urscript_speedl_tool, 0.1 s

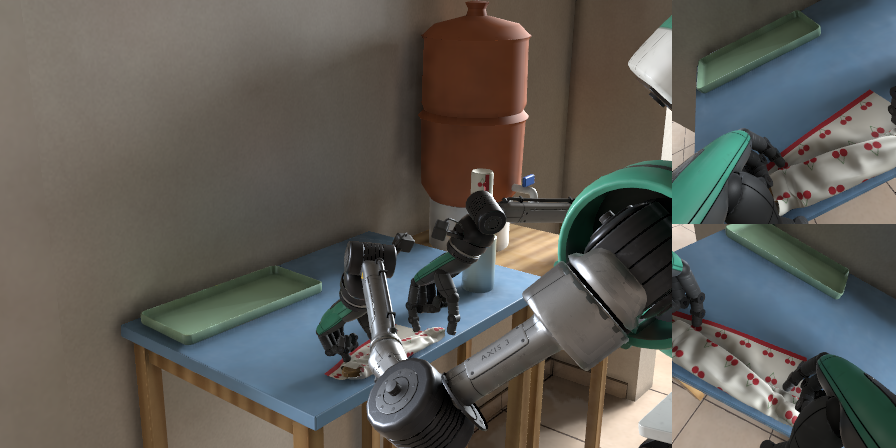R 162 632 1363, 2 95 -30, -72 22 66, 40, tips 15 9 124, 15 84 125, 6 44 74, -10 40 66, -21 39 60. L 35 638 1256, 30 95 5, 73 -20 -65, 40, tips 15 -9 124, 15 -85 125, 7 -43 74, -10 -41 66, -21 -40 59. Base. Camera 665, 0 31 95, 100 1 0

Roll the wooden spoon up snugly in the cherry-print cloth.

speedl(in_tool([-0.006, -0.024, 0.027, -0.26, -0.01, -0.05]), a=5) # right
rq_move(150) # right
set_thumb([0.000, 0.000, 0.000]) # right
set_index([0.000, 0.000, 0.000]) # right
set_middle([0.000, 0.000, 0.000]) # right
set_ring([0.000, 0.000, 0.000]) # right
set_little([0.000, 0.000, 0.000]) # right
speedl(in_tool([-0.001, 0.046, 0.013, 0.15, 0.03, 0.04]), a=5) # left
rq_move(149) # left
set_thumb([0.000, 0.000, 0.000]) # left
set_index([0.000, 0.000, 0.000]) # left
set_middle([0.000, 0.000, 0.000]) # left
set_ring([0.000, 0.000, 0.000]) # left
set_little([0.000, 0.000, 0.000]) # left
set_base([0.000, 0.000, 0.00])
